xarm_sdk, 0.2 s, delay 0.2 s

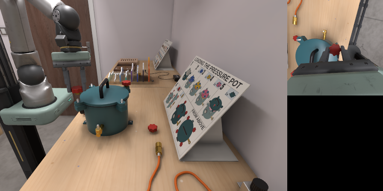R 385 -260 199, 7 -23 -97, -96 -28 0, 37. Base. Camera 619 -741 396, 0 91 -42, 100 1 1
arm.set_servo_cartesian([384.6, -259.7, 199.1, 179.9, -13.9, -73.6])
arm.set_gripper_position(285)
base.move(0.0, 0.0, 0.0)

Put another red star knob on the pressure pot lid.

arm.set_servo_cartesian([379.3, -260.7, 185.1, 179.8, -13.8, -72.3])
arm.set_gripper_position(208)
base.move(-0.1, 0.0, 0.0)
